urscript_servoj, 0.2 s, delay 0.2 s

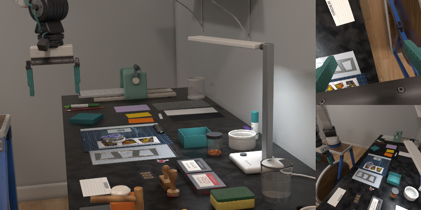R joints 137 22 97 0 61 -137, -204 -436 259, 0 0 -100, 0 100 0, 110. Camera -1641 -454 519, 96 -18 -22, -19 -98 -3
servoj([2.3950, 0.3879, 1.6847, -0.0017, 1.0690, -2.3938])
rq_move(0)

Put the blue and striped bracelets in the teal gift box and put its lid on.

servoj([2.3781, 0.3870, 1.6990, -0.0021, 1.0557, -2.3506])
rq_move(93)
